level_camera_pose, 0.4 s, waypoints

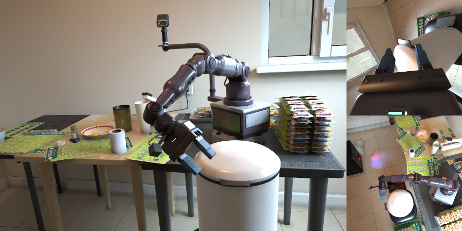R 54 298 636, 66 64 -39, -63 76 17, 50. Camera 460, -2 26 96, 100 7 0
R513575409566564461437576517050

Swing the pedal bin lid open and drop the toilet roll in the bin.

R514576408566564461437576518050
